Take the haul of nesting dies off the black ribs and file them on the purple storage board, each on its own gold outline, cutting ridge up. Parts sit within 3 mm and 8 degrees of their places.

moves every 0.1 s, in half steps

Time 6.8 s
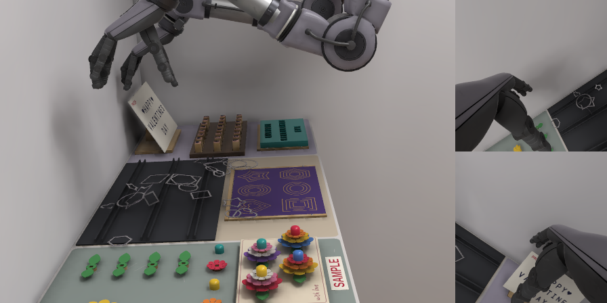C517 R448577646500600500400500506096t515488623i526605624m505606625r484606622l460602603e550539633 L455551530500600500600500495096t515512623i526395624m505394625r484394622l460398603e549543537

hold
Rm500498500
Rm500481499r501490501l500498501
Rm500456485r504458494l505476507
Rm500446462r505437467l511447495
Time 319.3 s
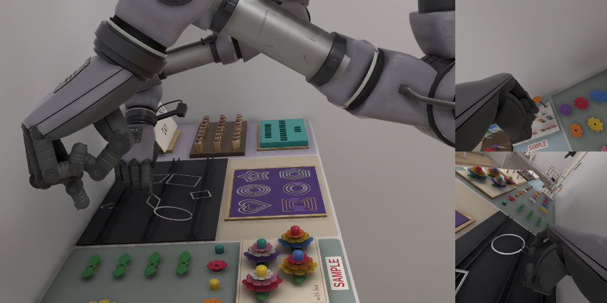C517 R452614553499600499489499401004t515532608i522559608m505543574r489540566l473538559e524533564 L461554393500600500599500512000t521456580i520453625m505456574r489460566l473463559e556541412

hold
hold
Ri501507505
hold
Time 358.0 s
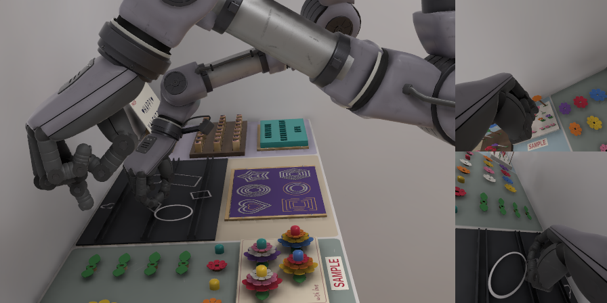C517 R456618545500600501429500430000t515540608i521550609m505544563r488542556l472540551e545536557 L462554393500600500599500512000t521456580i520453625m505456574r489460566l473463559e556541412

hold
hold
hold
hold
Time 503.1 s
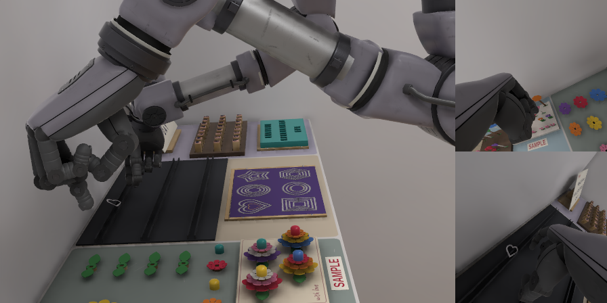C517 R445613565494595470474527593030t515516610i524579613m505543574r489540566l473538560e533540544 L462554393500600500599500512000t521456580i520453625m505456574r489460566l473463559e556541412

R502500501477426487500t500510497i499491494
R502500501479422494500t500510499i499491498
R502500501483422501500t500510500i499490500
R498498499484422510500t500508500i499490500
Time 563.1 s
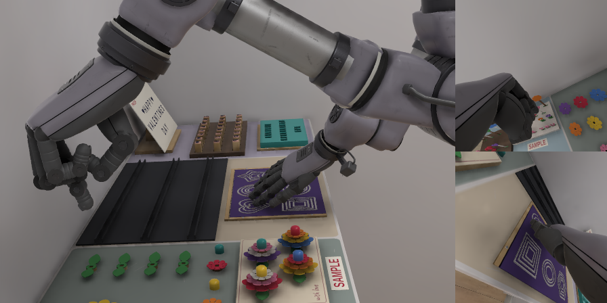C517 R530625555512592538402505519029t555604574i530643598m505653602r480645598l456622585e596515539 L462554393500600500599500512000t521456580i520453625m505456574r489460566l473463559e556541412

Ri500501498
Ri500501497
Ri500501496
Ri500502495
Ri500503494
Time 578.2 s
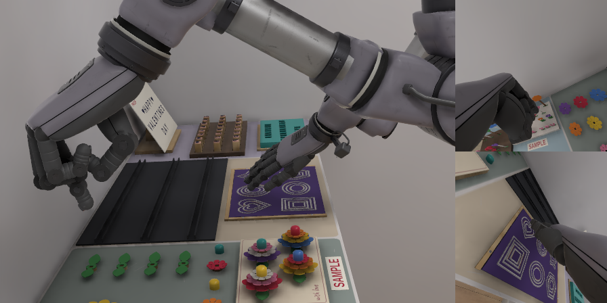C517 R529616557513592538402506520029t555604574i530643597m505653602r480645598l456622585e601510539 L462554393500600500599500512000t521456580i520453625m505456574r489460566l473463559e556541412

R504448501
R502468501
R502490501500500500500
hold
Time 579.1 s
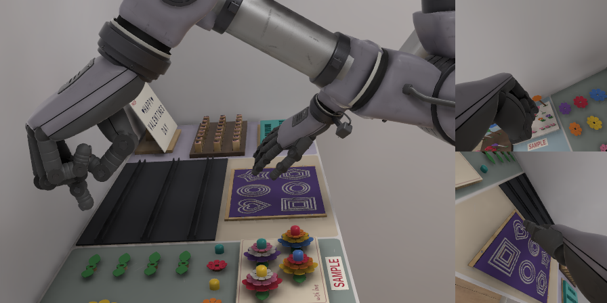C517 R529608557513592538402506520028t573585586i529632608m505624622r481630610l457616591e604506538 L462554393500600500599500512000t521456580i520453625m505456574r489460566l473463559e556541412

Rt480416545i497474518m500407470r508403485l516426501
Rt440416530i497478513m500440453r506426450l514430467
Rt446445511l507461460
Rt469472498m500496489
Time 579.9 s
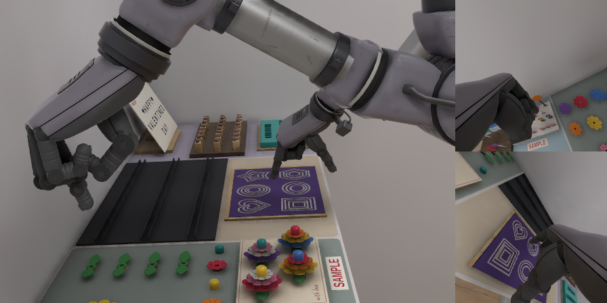C517 R529607557513592537402506520070t515488623i526604625m505543575r489540566l473538560e605505538 L462554393500600500599500512000t521456580i520453625m505456574r489460566l473463559e556541412

R499482502495518503500
R496484505493536504500
R493484508489552507500
R495482511487566509500
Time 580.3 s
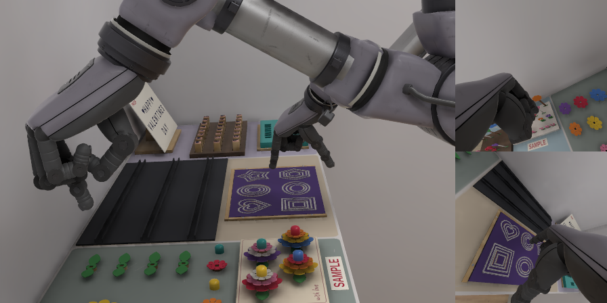C517 R529603558519595526413504548070t515488623i526604625m505543574r489540566l473538559e605505534 L462554393500600500599500512000t521456580i520453625m505456574r489460566l473463559e556541412

R496482511486576512500
R496482511487580515500
R498482514491578516500
R498480514495580517500
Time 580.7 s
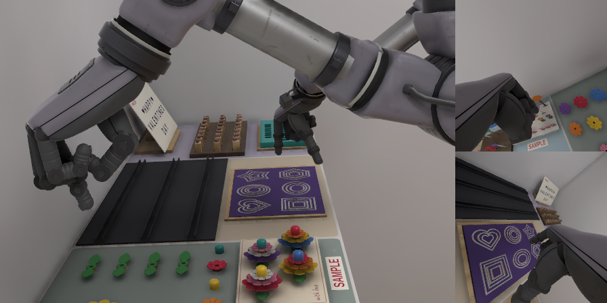C517 R528599560516599505455503589070t515488623i526604625m505543574r489540566l473538559e602509531 L462554393500600500599500512000t521456580i520453625m505456574r489460566l473463559e556541412

R496478513499580518500
R496476511499576518500
R498476512502566515500
R499478510503554511500
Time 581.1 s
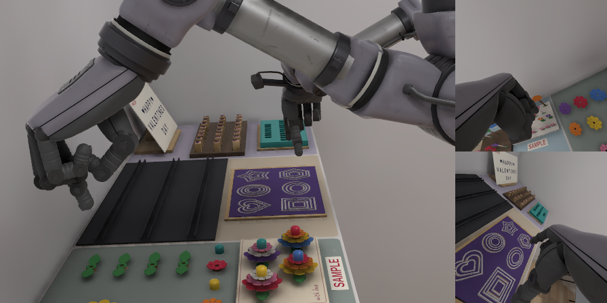C517 R527594562504600499507501600070t515488623i526604625m505543574r489540566l473538559e599513530 L462554393500600500599500512000t521456580i520453625m505456574r489460566l473463559e556541412

R498482508503538509500
R498486506503524505500
R499494502502512501500
hold
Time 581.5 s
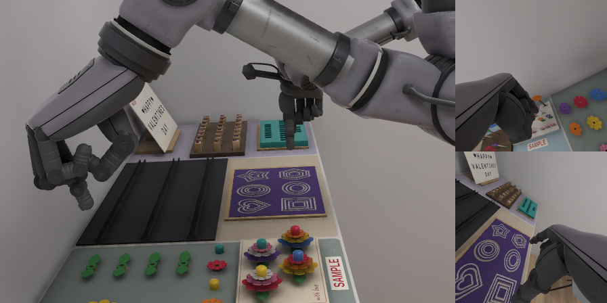C517 R527592563500600500523500597070t515488623i526604625m505543574r489540566l473538559e597515530 L462554393500600500599500512000t521456580i520453625m505456574r489460566l473463559e556541412

R500500500500500500500
hold
hold
hold
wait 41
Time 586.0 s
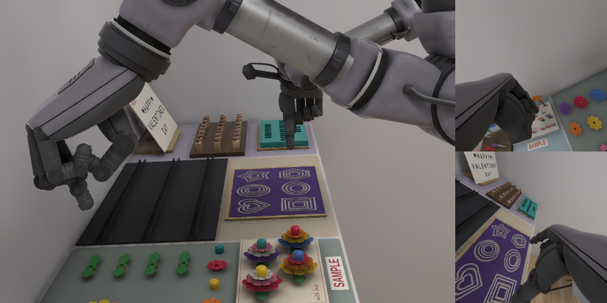C517 R527592563500600500523500597070t515488623i526604625m505543574r489540566l473538559e597515530 L462554393500600500599500512000t521456580i520453625m505456574r489460566l473463559e556541412

B497495505
B492486514
B486475525
B481466535
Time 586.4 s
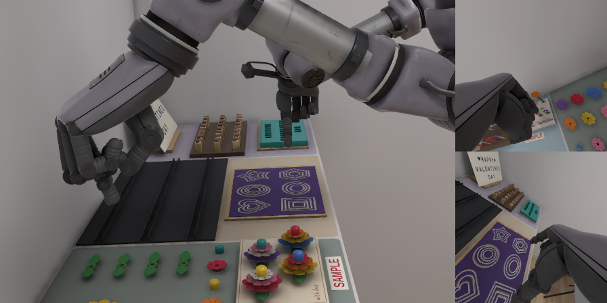C517 R525592569500600500518500598070t515488623i526604625m505543574r489540566l473538559e597515538 L470554396500600500599500517000t521456580i520453625m505456574r489460566l473463559e561541419

B477458543
B473450550
B472446554
B471444556
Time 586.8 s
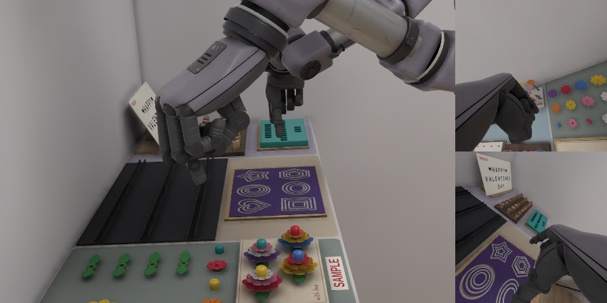C517 R519592588500600500502500600070t515488623i526604625m505543574r489540566l473538559e595515567 L491554408500600500595500532000t521456580i520453625m505456574r489460566l473463559e578541443

B470444557
B472447554
B474450551
B477457544
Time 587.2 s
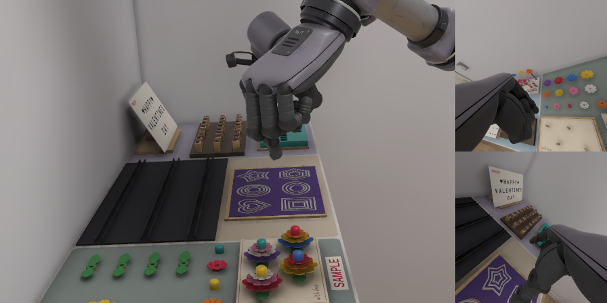C517 R510592606500600500486500599070t515488623i526604625m505543574r489540566l473538559e588515598 L511554424500600500588500547000t521456580i520453625m505456574r489460566l473463559e591541473

B481465535
B487476525
B492486515
hold
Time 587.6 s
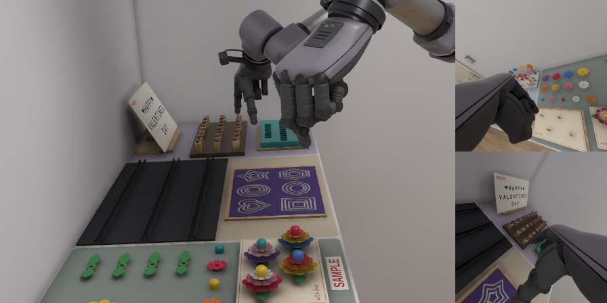C517 R505592613500600500479500598070t515488623i526604625m505543574r489540566l473538559e583515613 L519554431500600500585500553000t521456580i520453625m505456574r489460566l473463559e596541489

hold
hold
hold
hold
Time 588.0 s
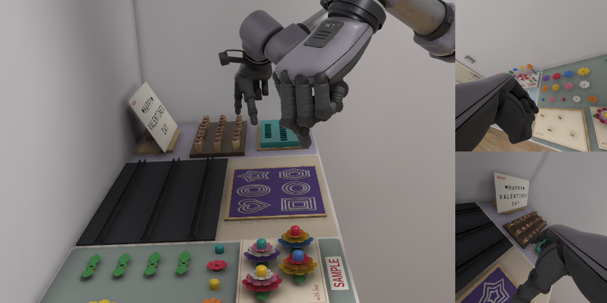C517 R505592613500600500480500598070t515488623i526604625m505543574r489540566l473538559e583515613 L519554431500600500585500553000t521456580i520453625m505456574r489460566l473463559e596541489

hold
hold
R499502498498494493500t500507502i500497501
R498504493496484484500t500510502i500495501
R495506490495474475500
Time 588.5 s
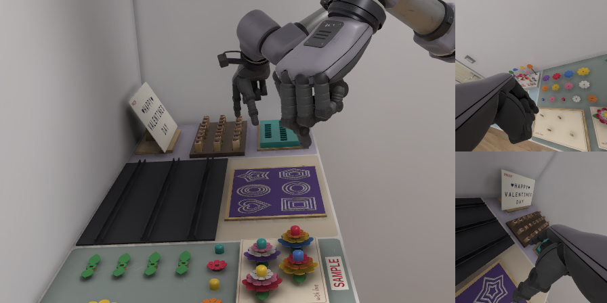C517 R505593612508600498472504596060t515496625i525599626m505543574r489540566l473538559e582516614 L519554431500600500585500553000t521456580i520453625m505456574r489460566l473463559e596541489

R491508487492464466500i500497500
R491510483486452458500t500503499i500497499
R491512481483442453500i500497499
R492514479481436452500t500503500i500496500
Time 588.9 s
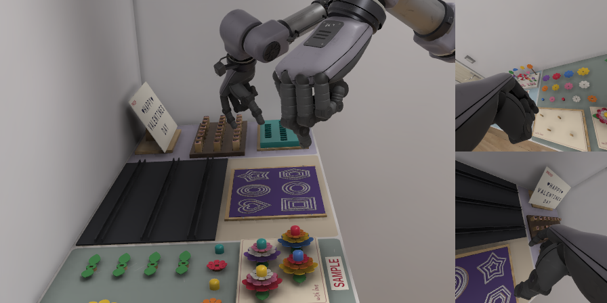C517 R505595608541591498443527577054t515500624i525595625m505543574r489540566l473538559e574519619 L519554431500600500585500553000t521456580i520453625m505456574r489460566l473463559e596541489

R491514476479434454500t500505498i500494500
R492514477476432457500t500506496i500494499
R495514475475432459500t500505495i500495497
R495512475474432463500t500505493i500494493
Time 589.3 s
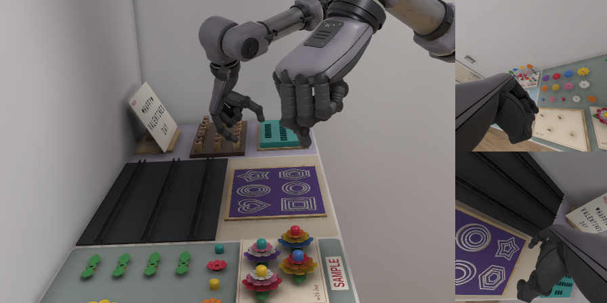C517 R504597603566574511427559534043t516507620i524587623m505543574r489540566l473538559e563524623 L519554431500600500585500553000t521456580i520453625m505456574r489460566l473463559e596541489

R496512474471432466500t500505493i500495493
R497512474468430469500t500505493i500496493
R498514472465430472500t500505493i500496493
R499512470463430476500t500505494i500495493
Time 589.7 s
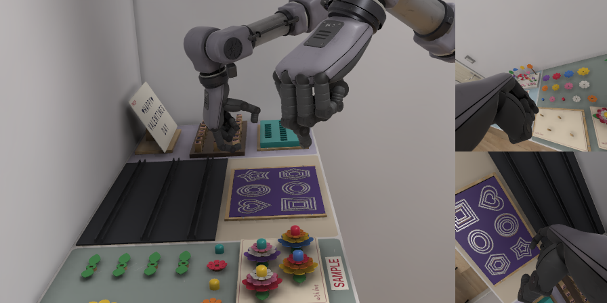C517 R504600598570564532440577479032t516514610i524580613m505543574r489540566l473538559e555527623 L519554431500600500585500553000t521456580i520453625m505456574r489460566l473463559e596541489

R499512470462428480500t500505497i500495495
R502512471459430483500t500504499i500495498
R502510471458432487500t500505500i500496500
R502510471455430490500t500506500i500495500
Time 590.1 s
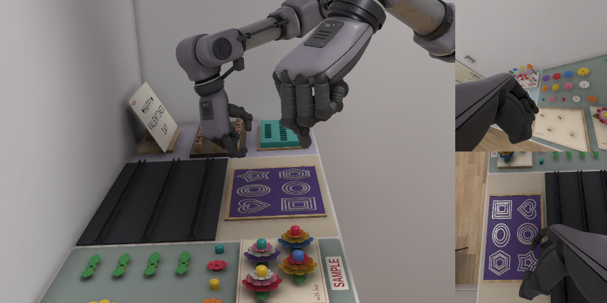C517 R504602592556569546473568432023t516520608i523574610m505543574r489540566l473538559e551530621 L519554431500600500585500553000t521456580i520453625m505456574r489460566l473463559e596541489

R502510471454432494500i500495500
R502510473453434498500i500495500
R502512473452434500500i500495500
R502514471451436504500t500501500i500495500
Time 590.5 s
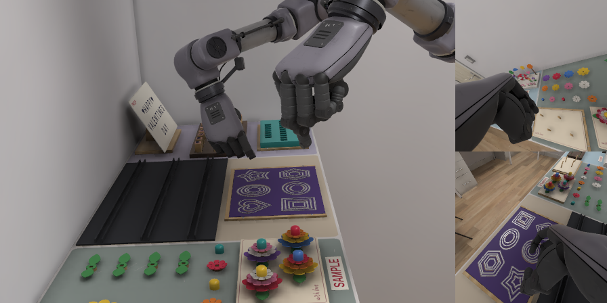C517 R503606585534584542517538409016t516524609i523567610m505543574r489540566l473538559e548531620 L519554431500600500585500553000t521456580i520453625m505456574r489460566l473463559e596541489

R502514471448436507500t500502500i500495500
R504514474446438511500t500503500i500495500
R502516473445440515500t499503500i499495500
R502520471444442518500t499503500i499495500
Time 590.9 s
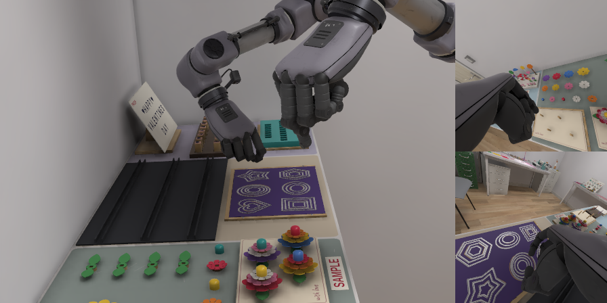C517 R503610578511598514557505418010t515527609i522561610m505543574r489540566l473538559e547530622 L519554431500600500585500553000t521456580i520453625m505456574r489460566l473463559e596541489

R501524469443444522500t500503500i500495500
R501528469442446524500t500504500i499495500
R501532469444450527500t500504500i499495500
R501532471450460526500t500504500i499494500
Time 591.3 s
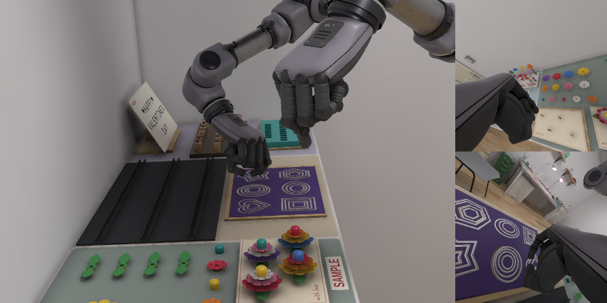C517 R503616569494596473585490448002t515532609i521554610m505543574r489540566l473538559e545531623 L519554431500600500585500553000t521456580i520453625m505456574r489460566l473463559e596541489

R500530473458468523500t500504500i499495500
R498524480471476518500t500505499
R498518487482486511500t500505499i500498499
R500510492492494506500t500505500
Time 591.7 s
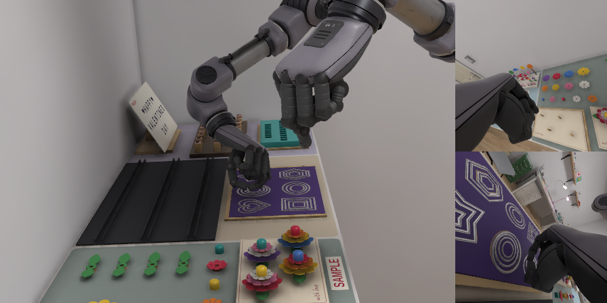C517 R502620565490588454592491462000t515537608i521550610m505543574r489540566l473538559e543532620 L519554431500600500585500553000t521456580i520453625m505456574r489460566l473463559e596541489

Rt500504500
R500500500500500500500t500504500
Rt500500499
Rt501502498i500497498m500500498r500500499l500500499
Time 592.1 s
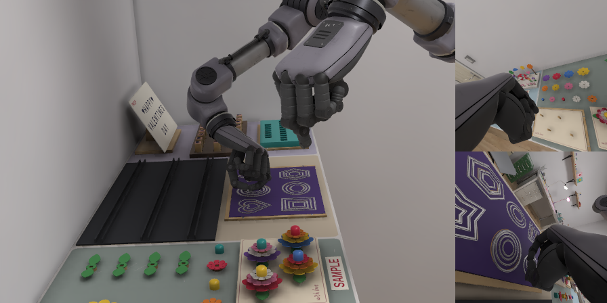C517 R502621564489587453593492463000t515539608i521550610m505543574r489540566l473538559e543532620 L519554431500600500585500553000t521456580i520453625m505456574r489460566l473463559e596541489

R499506502t501502499m500500497r500500497l500500498
R499512504t501505498i500495497m500500497l500500497
R498514501t501502500i500498499m500500497r500500497
R500514500m500500497r500500497l500500498
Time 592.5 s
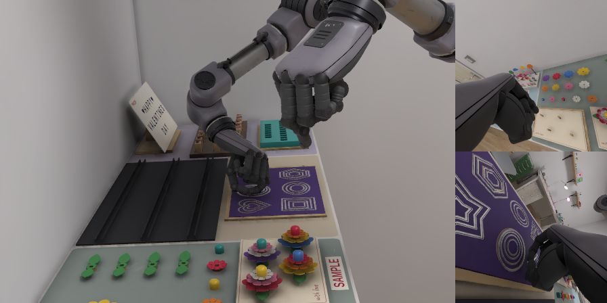C517 R502623565489587453593492463000t515539608i521549609m505543570r489540562l473538556e542533619 L519554431500600500585500553000t521456580i520453625m505456574r489460566l473463559e596541489

R500510500m500500497r500501498l500501498
R500506500
R498504499t500502499
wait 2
R499500502
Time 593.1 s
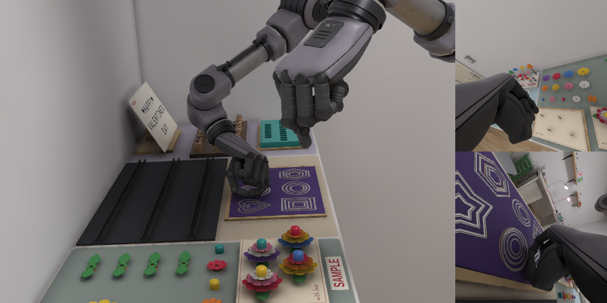C517 R502624565489588453593491463000t515539608i521549609m505543568r488541561l473538555e541534618 L519554431500600500585500553000t521456580i520453625m505456574r489460566l473463559e596541489

R501500504
R502502507
R502502507
hold
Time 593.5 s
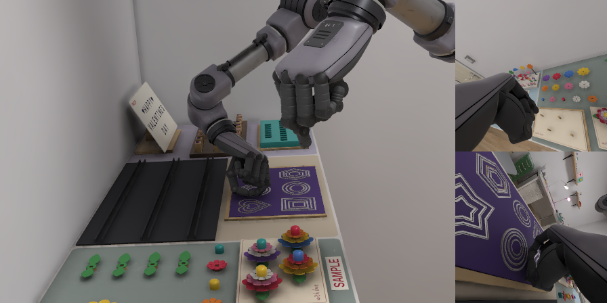C517 R502624565489587453593492463000t515539608i521549609m505543568r488541561l473538555e541533619 L519554431500600500585500553000t521456580i520453625m505456574r489460566l473463559e596541489

hold
R501498502
R502494501
R500490500
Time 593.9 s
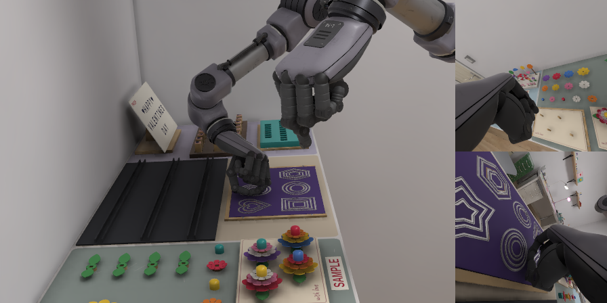C517 R502624566489588453593492463000t515539608i521550609m505543568r488541561l473538555e542533619 L519554431500600500585500553000t521456580i520453625m505456574r489460566l473463559e596541489

R501486498
R500484500
R500484500
R500490500
